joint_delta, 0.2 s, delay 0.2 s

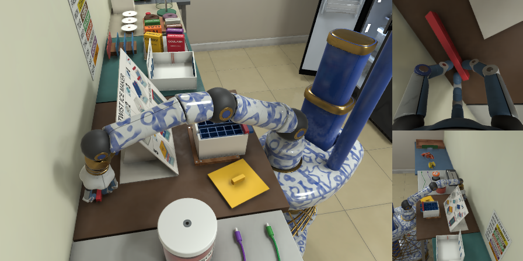R joints 15 53 3 46 -17 71 -100, 691 -217 21, 13 -27 -95, 1 96 -28, 20, tips 0 -18 146, 16 9 146, -15 8 145. Torso joints 397. Base. Camera 748 353 731, -45 -57 -69, -79 62 -1

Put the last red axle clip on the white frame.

R457437494553488525538485t500502499i496497498m502499499 B500500500
